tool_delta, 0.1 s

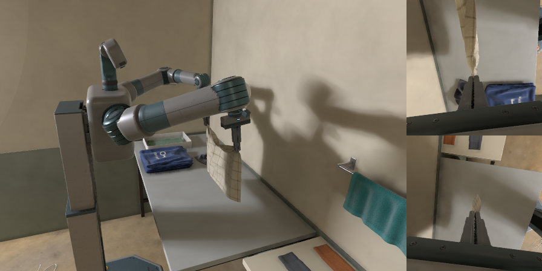R 170 503 1152, 13 99 4, -92 13 -37, 3. L 29 501 1509, 12 99 6, -92 13 -37, 2. Base. Camera 900, 1 36 93, 100 -2 0

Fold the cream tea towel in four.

R500507495501500500498 L499507495501501500498 B462500501
